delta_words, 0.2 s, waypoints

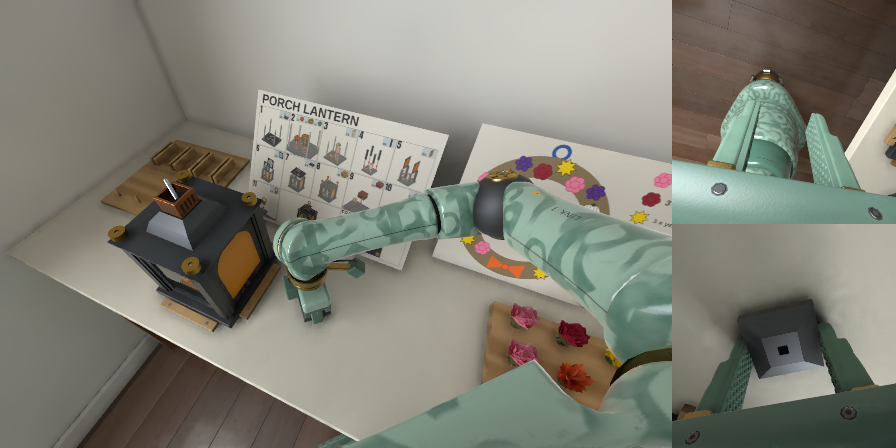R -47 570 250, 0 100 0, 31 0 -95, 55. L -424 384 3, 1 100 0, 32 0 95, 40. Base. Head -20 51. Camera 582, 0 78 63, 100 0 0

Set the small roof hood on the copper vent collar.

R left 11 up 58 away 3 tipaway 0 close 12 L right 0 cw 1 B500500500 E501500
